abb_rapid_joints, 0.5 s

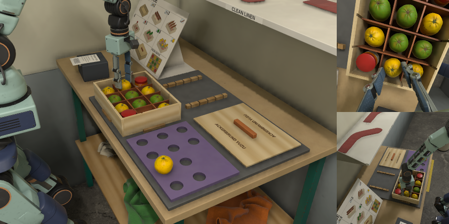R joints -5 27 11 118 -9 35 82, 440 104 82, 0 0 -100, -86 -50 0, 47. Torso joints 371. Base. Camera 27 -1028 700, 40 74 -54, 88 -47 0
MoveAbsJ [-5.2,27.5,10.6,118.2,-8.6,34.9,81.6], vmax, fine, tool0;
g_MoveTo 46.6;
Set_torso [371.0];
Set_base [0.0,0.0,0.0];

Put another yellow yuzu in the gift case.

MoveAbsJ [-5.4,27.8,10.4,118.2,-8.6,34.6,82.0], vmax, fine, tool0;
g_MoveTo 33.8;
Set_base [0.0,-0.2,0.0];
